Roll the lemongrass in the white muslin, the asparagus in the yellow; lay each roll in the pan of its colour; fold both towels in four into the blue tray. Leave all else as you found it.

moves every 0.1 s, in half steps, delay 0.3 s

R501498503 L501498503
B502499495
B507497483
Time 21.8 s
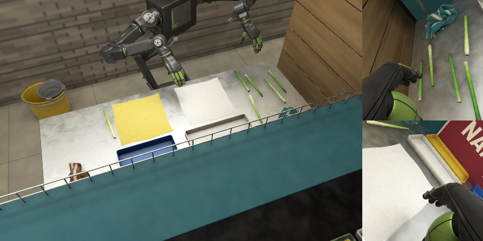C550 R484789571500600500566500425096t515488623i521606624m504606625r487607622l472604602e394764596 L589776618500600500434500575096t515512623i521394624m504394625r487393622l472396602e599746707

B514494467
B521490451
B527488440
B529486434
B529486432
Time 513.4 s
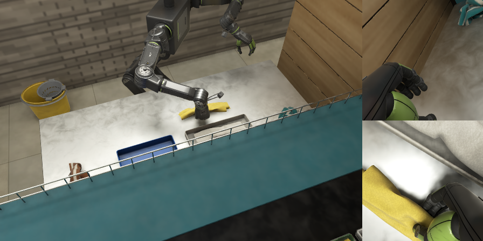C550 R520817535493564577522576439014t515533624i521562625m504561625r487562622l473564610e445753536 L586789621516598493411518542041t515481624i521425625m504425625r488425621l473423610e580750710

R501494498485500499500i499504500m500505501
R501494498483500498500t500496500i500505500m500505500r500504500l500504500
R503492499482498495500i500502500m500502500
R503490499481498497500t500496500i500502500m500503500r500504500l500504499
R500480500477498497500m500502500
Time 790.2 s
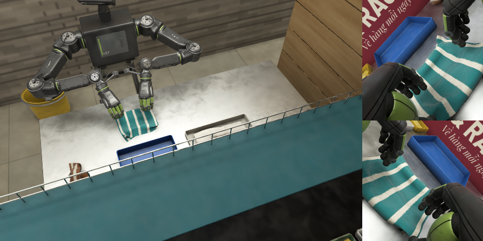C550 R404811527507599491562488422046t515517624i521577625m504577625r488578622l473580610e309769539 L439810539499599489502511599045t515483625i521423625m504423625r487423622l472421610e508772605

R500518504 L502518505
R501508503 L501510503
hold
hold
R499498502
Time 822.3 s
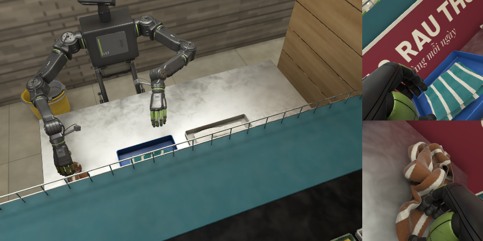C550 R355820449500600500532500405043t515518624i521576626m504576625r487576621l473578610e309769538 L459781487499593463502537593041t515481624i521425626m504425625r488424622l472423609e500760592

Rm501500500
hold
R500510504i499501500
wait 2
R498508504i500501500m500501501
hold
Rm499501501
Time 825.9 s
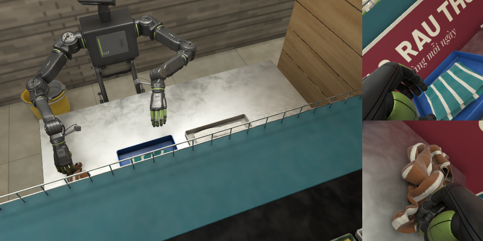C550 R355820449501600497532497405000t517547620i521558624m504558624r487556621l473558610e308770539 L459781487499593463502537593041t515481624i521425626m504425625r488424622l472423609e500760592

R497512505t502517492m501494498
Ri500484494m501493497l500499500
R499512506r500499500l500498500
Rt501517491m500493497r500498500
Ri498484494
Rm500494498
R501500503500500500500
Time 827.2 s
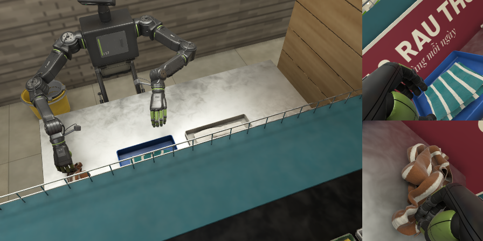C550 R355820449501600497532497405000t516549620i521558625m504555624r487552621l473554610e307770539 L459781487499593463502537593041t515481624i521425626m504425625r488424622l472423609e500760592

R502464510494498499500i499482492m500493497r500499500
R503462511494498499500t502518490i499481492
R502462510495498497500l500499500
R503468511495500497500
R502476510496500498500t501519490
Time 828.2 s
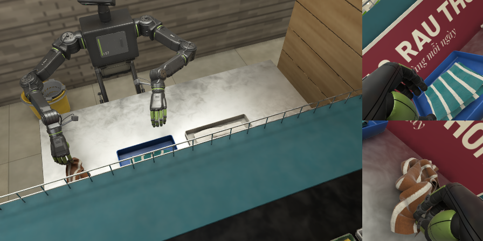C550 R355807452503600491533491406000t517549621i524557626m504553624r487550621l473552610e301765542 L459781487499593463502537593041t515481624i521425626m504425625r488424622l472423609e500760592

hold
R501486507497500501500 L502496510501502503500
R500474513496498500500 L503494515500504504500
R499460520493498496500 L504492522500506504500
R500452522491498495500 L504490527502506505500
R500446525490498497500 L505490530503506508500
R499444529490498497500 L506488532503508508500
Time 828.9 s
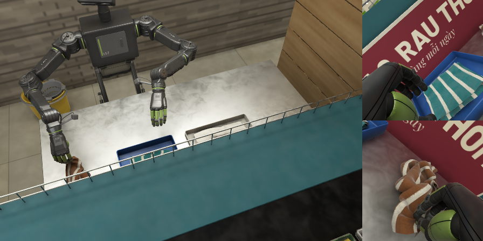C550 R355805453503599490534489407000t517550621i524557626m504553624r487550621l473552610e300765542 L459781488497593463503537593041t515481624i521425626m504425625r488424622l472423609e501760593

R499442529490498497500 L505490534503510508500
R499440529491496495500 L505488534503510511500
R500438530491496495500 L506488539505510512500
R500442530490498497500m501495498 L506486544505512512500
R500442530490498497500 L504486545504514513500
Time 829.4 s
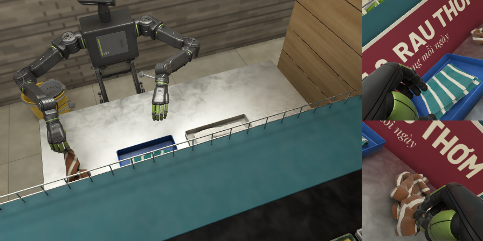C550 R355791459507598481535480409000t517550621i524557626m504552624r487549621l473552610e292761547 L459779495489593465507536593041t515481624i521425626m504425625r488424622l472423609e506760599

R500440530491496495500 L504486545506514514500
R500442530489496494500 L501486546508516515500
R500442530489498494500 L499486545509516518500
R502442530491498495500 L498488546510516519500
R502442530490496497500 L497486546510516519500
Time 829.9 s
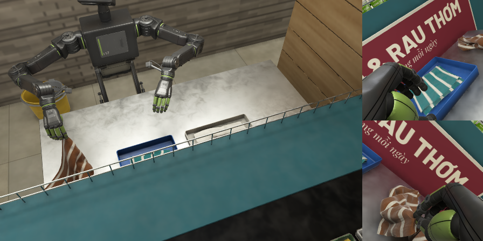C550 R355776466511596473537470412000t517550621i524557626m504552624r487549621l473552610e286758551 L460776507475592472514532594041t515481624i521425626m504425625r488424622l472423609e512760608

R504444531488496496500 L498488535510514516500
R504442531489496494500 L498492526508510511500
R504444531491496495500 L498494517505506507500
R504442531491496495500 L498496512502504505500
R504444531491498495500 L499496511503504504500
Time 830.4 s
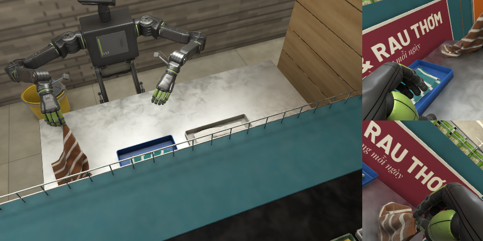C550 R356761473516592463538460416000t517550621i524557626m504552624r487549621l473552610e282755555 L459772518457589484522527594041t515481624i521425626m504425625r488424622l472423609e515761614

R503442533489498494500 L499496511503504504500
R503444533489498494500i496485494l500499500 L500496509503504504500
R502444530491496495500 L500496509503502504500
R503456524493496496500 L498496508503502504500
R502476514i498483493r500501500l500501500 L499496506501502503500
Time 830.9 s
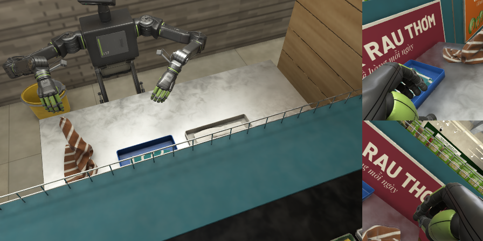C550 R357746481521587456538451422000t515554619i524554625m504551623r487549621l473552610e280752557 L458771521452587489525525593041t515481624i521425626m504425625r488424622l472423609e515762615

L500498504
Rm500496498
Rt503512494i496486494
R500502504502504501500t502507495i497490495m500498499r500502500l500502500
R499510506504510502500t501496501i498496499m500502501r500504500l500504500
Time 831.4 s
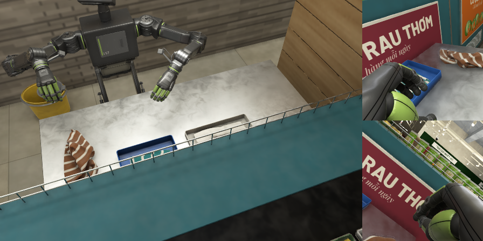C550 R357737486524584452538446425000t515554619i524553625m504551623r487550621l473552610e279751558 L458771523449586491526525593041t515481624i521425626m504425625r488424622l472423609e515762616

R498518508505518503500t500483504i500505501m500508502r500508500l500505500
R498526508507522504500t499483504m500507502r500505500l500505499
R497530510510526503500t499481504i501508501m499510502r500507500l500508500
R497534510512530504500t500491501i500504500m500504500r500503500l499505500
R496538512512532504500t500493501i499505500m500505500r500505500l499506500
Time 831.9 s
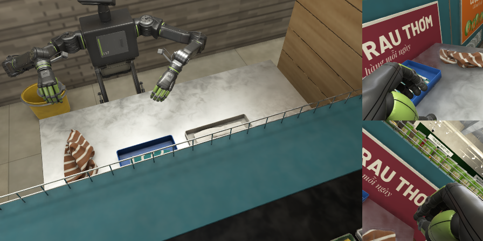C550 R356740486519586452531449420000t515545621i522556626m504554624r487556621l473557610e280751558 L458771523449586491526525593041t515481624i521425626m504425625r488424622l472423609e515762616

R496538512512532504500t500497500i499502499m501503500l500503500
R494538511512532502500t500496501i499503500m501504501r500505500l500504500
R495536509511532501500m500503500l500503500
R495536509511532501500t501497501i499503500m500504500r500504500l500504500
R496538512512532499500t501499500i500501499m500502499r500502500l500502500
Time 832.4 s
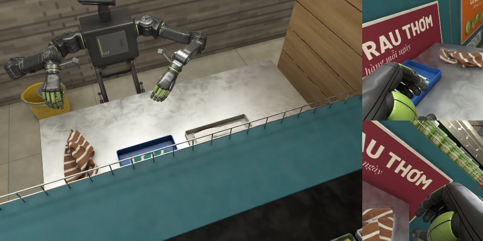C550 R355751489504591459508459409018t514530623i522563626m504563625r487563621l473565609e284751553 L458771523449586491526525593041t515481624i521425626m504425625r488424622l472423609e515762616

R496540512512532499500t501497500i500503499m500503500r500503500l500503500
R494540511512532499500t500498500i500502500r500501500e520498483
R494540512513532498500t500496500i500504500m500504500r500504500l500504500e518490487
R494540512511532497500t500498500m500502500r500502500l500502500e518492487
R494542512511532497500t500496500i500504500m500504500r500504500l500504500e517490489 L499496502
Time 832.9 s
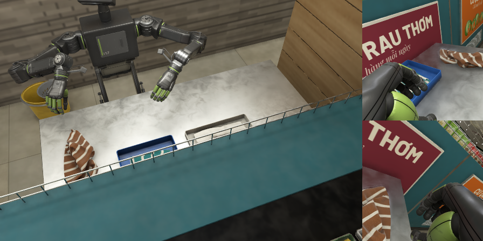C550 R353762491494595469480468407027t515526624i521567625m504568625r487568621l473570609e291752547 L458771523449586491526525593041t515481624i521425626m504425625r488424622l472423609e515762616

R494542512511530497500t500498500m500502500l500502500e516488490
R493544514511532497500t500496500i500504500m500504500r500504500l500504500e517496489
R495542513510532494500i500502500m500502500r500502500l500502500e516486490
R494546515508532493500t500496500i500504500m500504500r500504500l500504500e512478495
R493546517508532493500i500502500m500502500r500502500l500502500e512482495
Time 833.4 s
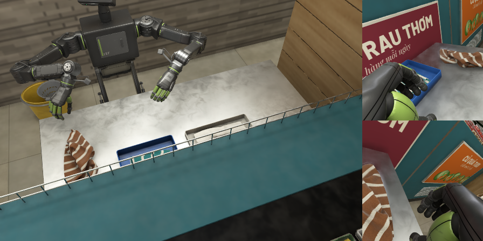C550 R351774495490598482453479415035t515522624i521572625m504572625r487573621l473575609e295749544 L458771523449586492526525593041t515481624i521425626m504425625r488424622l472423609e515763615

R493544517508532493500t501496500i500504500m500504500r500504500l500504500e513490493
R492546516508532493500t501498500i500502500m500502500r500502500l500502500e513496493
R492546516506532492500t500496500i500504500m500504500r500504500l500504500e512496495
R493546514506532492500t500498500i500502500m500502500r500502500l500502500e510504494
R494542515506530492500t500496500i500504500m500504500r500504500l500504500e510504494
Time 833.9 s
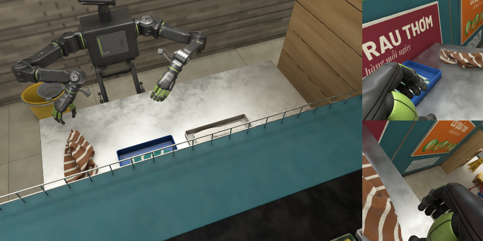C550 R350787499492599492428489432046t515517624i521577625m504577625r487578621l473580609e299746542 L458771523449586491526525593041t515481624i521425626m504425625r488424622l472423609e515762616

R494540515505528494500t500498500i500502500m500502500r500502500l500502500e507504495
R494532512503522495500t500497500i500503500m500503500r500503500l500502500e504502497
R494524511503518495500e503496499
R496514507502512496500
R498502504501504498500
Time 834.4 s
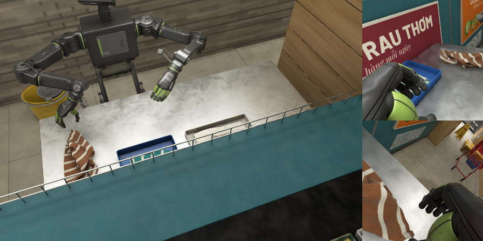C550 R348799502497600499411497454054t515513624i521581625m504582625r487582621l473584609e301746541 L458771523449586491526525593041t515481624i521425626m504425625r488424622l472423609e515762615

hold
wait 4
R499500502
hold
hold
hold
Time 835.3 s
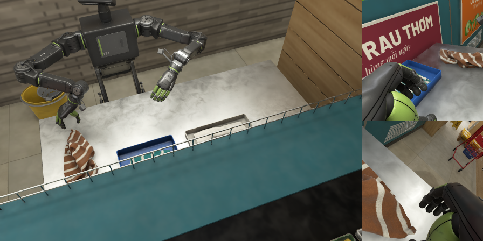C550 R348802503500600500408500460057t515511624i521583625m504583625r487584621l473585609e301746541 L458771523449586491526525593041t515481624i521425626m504425625r488424622l472423609e515762615

R496506503
R494518503i500499500m500499500r500499500e500500500
R493532505e500496500
R490540506t500501500l500499500e499492502
R492544507
R493540505
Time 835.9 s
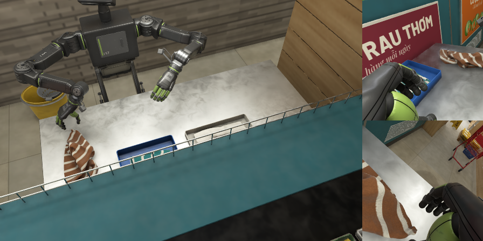C550 R347804503500600500408500460057t515511624i521583625m504583625r487584621l473585609e301746541 L458771523449586491526525593041t515481624i521425626m504425625r488424622l472423609e515762615

R495532504
R498530504499500502500
R499522502
R501514503
R501506503
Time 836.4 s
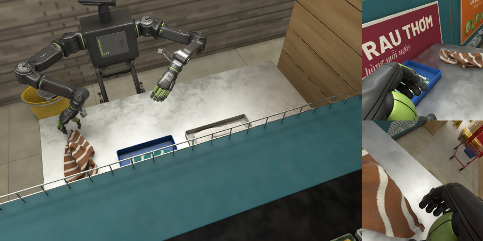C550 R345816504500600500408500460056t515512624i521582625m504582625r487583621l473584609e301748541 L458771523449586491526525593041t515481624i521425626m504425625r488424622l472423609e515763615

hold
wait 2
R500500500
R500502500
R499504502
R498504504
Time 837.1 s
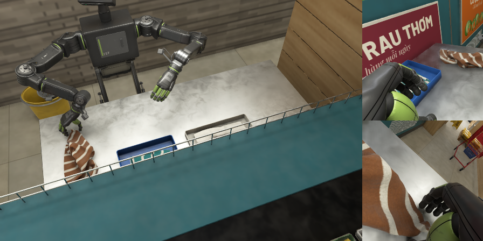C550 R345819504499600500408499460056t515512624i521582625m504582625r487583621l473584609e302749541 L458771523449586491526525593041t515481624i521425626m504425625r488424622l472423609e515763615

R499504502
R499502502
R499504502
hold
hold
hold
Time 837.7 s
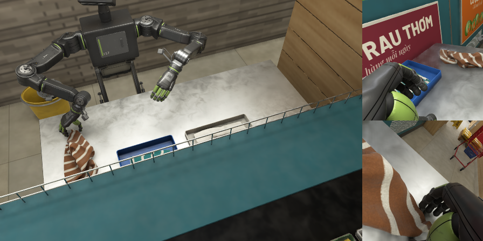C550 R345820504499600499408499460056t515512624i521582625m504582625r487583621l473584609e302750540 L458771523449586491526525593041t515481624i521425626m504425625r488424622l472423609e515763615

hold
Rt501506500i500497500m500498500r500496500l500497500
R500502504t502518498i499491499m500495499 L499498502
Rt503530494i499485498m501492499
Rt502528493i500485497m501491498r500494500l500494500
R499502502t501514496i500489498m500492499r500491500l500491500
Rt499500501i500495500m500494500r500490500l500490500
R499500502t499493504i500500501r500492500l500492500
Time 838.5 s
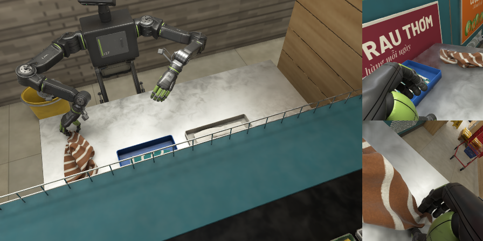C550 R346821504499600499408499460024t517534621i520571624m504576624r487579621l473581609e302750540 L458771523449586491526525593041t515481624i521425626m504425625r488424622l472423609e515763615

R499502502t499492503i500501501m500498501r500494500l500494500
Rt499493502i500502501r500496500
Rt499495502l500497500
Rt500495502m500500501l500499500
Rt500492502i500505502m500502501r500503500l500504500
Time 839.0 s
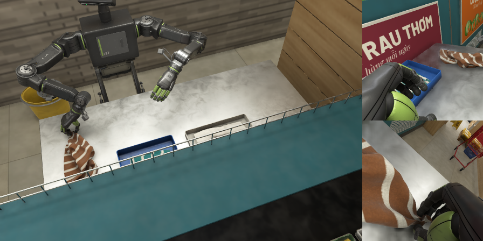C550 R345821504499600499408498460016t516535622i521564623m504568624r487566622l473568610e302750540 L458771523449586491526525593041t515481624i521425626m504425625r488424622l472423609e515763615

Rt499488502i500507502m500504501r500507500l500508500
Rt499488502i500508501r500508500l500508500
Rt499489502i501508501m500504501
R498504504t500490501i501507500
Rt500490501
R500504504t500490501i500502500
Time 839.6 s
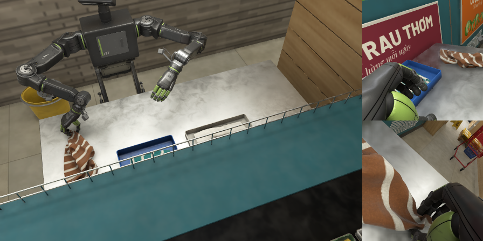C550 R346820504499600499408499460029t515527624i521570625m504571625r487572622l473574610e302750540 L458771523449586491526525593041t515481624i521425626m504425625r488424622l472423609e515763615

R500502504t500502500i500499500m500499500r500495500l500495500
Rt501515497i499492499m500496499
Rt502527493i499486498m500493498
R499502502t502529490i499485496m500492497
Rt502520492i500488497m500492498r500497500l500497500
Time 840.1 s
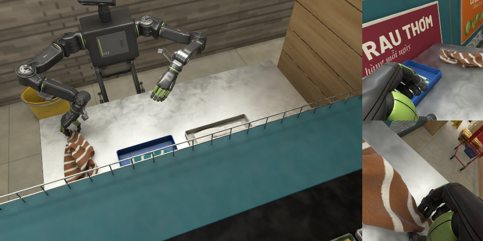C550 R346820504499600499408499460031t516526624i521572625m504571625r487569622l473571610e302750541 L458771523449586491526525593041t515481624i521425626m504425625r488424622l472423609e515763615

R499500502t500507498r500496500l500496500
R499500502t500502500i500495499m500497500r500495500l500496500
R499502502t499498502i500497500m500499501r500496500l500496500
Rt499495503i500499501r500497500l500496500
Rt499493503i500500501m500500501r500498500
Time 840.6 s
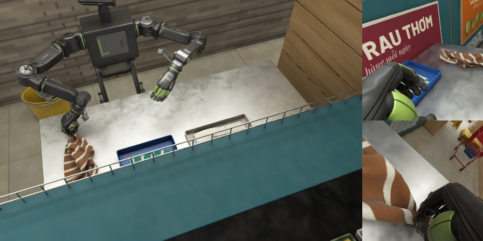C550 R346821504499600499408499460000t517547618i521562623m504562623r487565622l473567610e302750540 L458771523449586491526525593041t515481624i521425626m504425625r488424622l472423609e515763615

R499504502t499496502i500500501m500499501r500498500l500498500
Rt499497502i500501501r500498500l500498500
Rt500505499i500497500m500498500
R501504503t501514494i500492497m500495498r500498500l500498500
Rt502520491i500488496m500493498r500498500
R501502503t502519491i500488496l500498500
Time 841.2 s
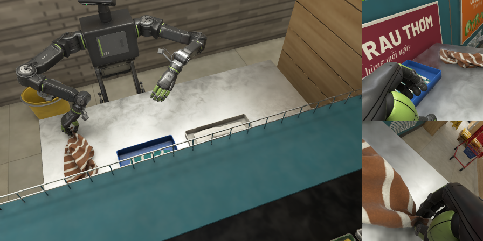C550 R345821504499600499408498460005t516541622i521561624m504561624r487560622l473562610e302750540 L458771523449586491526525593041t515481624i521425626m504425625r488424622l472423609e515763615

Rm500494498
Rt502519491i499487496m500493498r500498500
Rt502519490l500499500
Rt502520490i499486495m501493497l500498500
Rm501493497r500498500
hold
Rm500492497
